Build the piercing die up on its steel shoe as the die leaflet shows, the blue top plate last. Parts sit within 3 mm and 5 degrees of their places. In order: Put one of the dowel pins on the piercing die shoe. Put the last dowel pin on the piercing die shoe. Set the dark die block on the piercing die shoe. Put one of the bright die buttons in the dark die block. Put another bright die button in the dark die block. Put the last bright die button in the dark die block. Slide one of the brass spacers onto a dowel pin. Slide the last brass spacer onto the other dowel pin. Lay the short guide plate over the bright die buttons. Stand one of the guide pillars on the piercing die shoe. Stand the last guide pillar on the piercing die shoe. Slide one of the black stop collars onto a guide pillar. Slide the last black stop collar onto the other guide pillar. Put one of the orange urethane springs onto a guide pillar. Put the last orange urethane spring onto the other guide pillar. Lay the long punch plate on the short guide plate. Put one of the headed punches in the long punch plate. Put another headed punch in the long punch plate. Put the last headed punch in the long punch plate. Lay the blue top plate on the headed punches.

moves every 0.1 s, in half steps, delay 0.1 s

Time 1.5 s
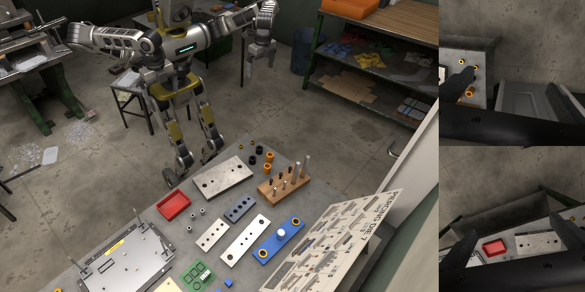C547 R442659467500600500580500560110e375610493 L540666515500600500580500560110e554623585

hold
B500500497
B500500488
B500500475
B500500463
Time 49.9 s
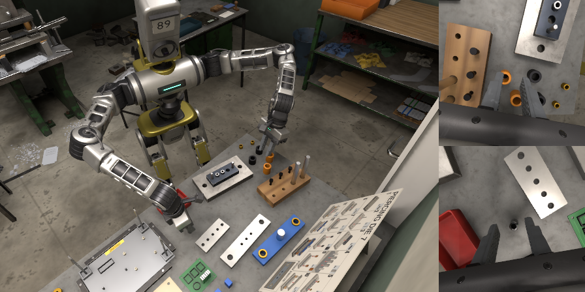C547 R467721368522597512545500411040e396648397 L542701432478596485446500584027e563646513

L526496507
hold
hold
hold
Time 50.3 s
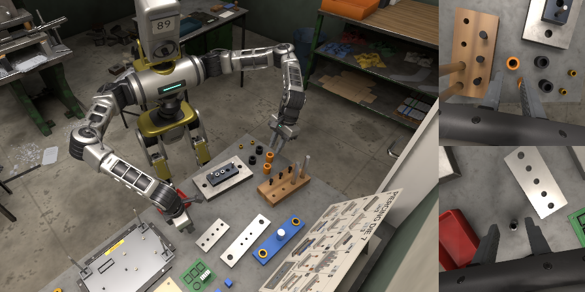C547 R467721368522597512545500411040e396648397 L547700434478596486446500584027e563647513

hold
R500516500
R502532499500500497500
R500530497
R500518497
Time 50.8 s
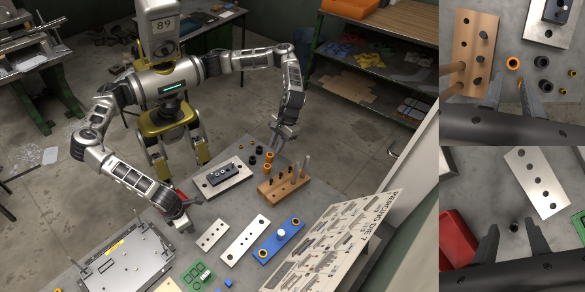C547 R468725368523596512545500411040e396651397 L547700434478597486446500584027e563647513

R500508500
hold
hold
R500500500500500500467
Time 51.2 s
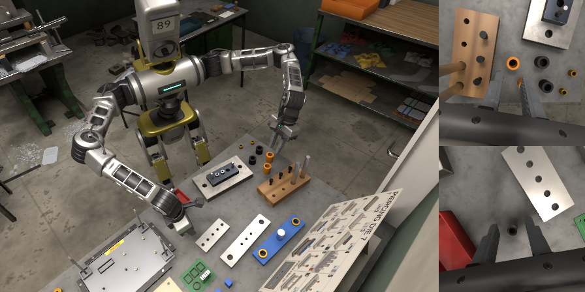C547 R468727368524596512545500411040e396651397 L547700434478597486446500584027e563647513

hold
R500500500
hold
R503498503
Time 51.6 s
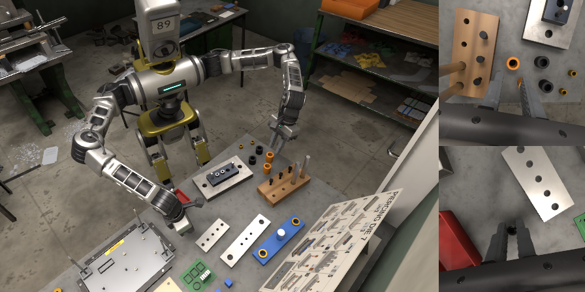C547 R468727368524596512545500411015e396651397 L547700434478597486446500584027e563647513

R510492518503500500500
R522484536
R536476559506500501500
R544470575509500498500
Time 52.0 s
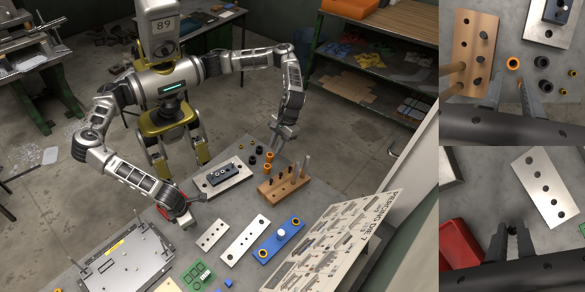C547 R472724375523596514545502411015e397649397 L547700434478597486446500584027e563647513

R548466582510500497500
R549464584510500497500e525470508
R552464584510500499500e532472510
R552466584510500499500e532478510
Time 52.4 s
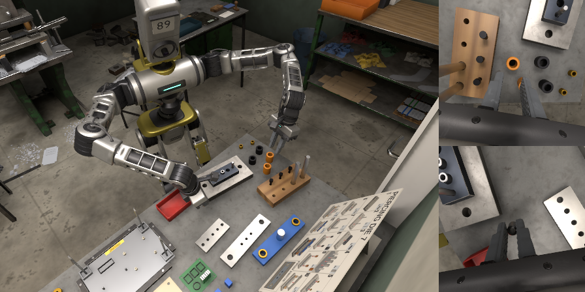C547 R485715396525594522545508411015e402643399 L547700434478597486446500584027e563647513

R549466584510500497500
R549464584510500497500
R551464583509500498500
R551470583509500498500
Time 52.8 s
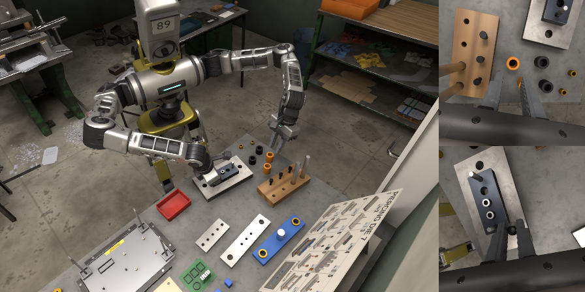C547 R494709412526592527545513412015e410639401 L547700434478597486446500584027e563647513

R548486580509500498500
R542506572509500498500
R527526545
R510536518e515512503
